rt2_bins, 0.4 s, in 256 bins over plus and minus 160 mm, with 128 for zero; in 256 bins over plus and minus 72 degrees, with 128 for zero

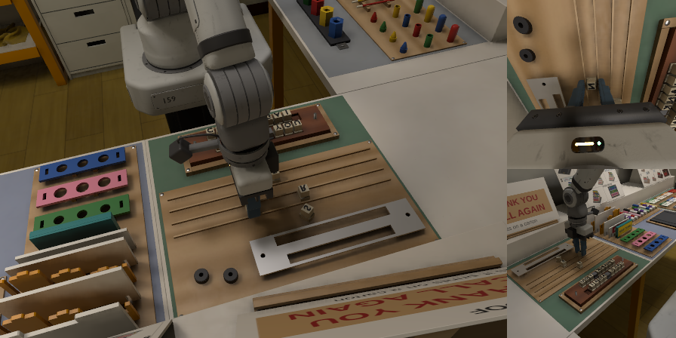R 545 54 829, 0 0 -100, -100 0 0, 26. Camera 922 -12 1349, -64 13 -75, 27 96 -6

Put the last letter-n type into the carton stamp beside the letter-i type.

0 128 128 128 128 128 128 255
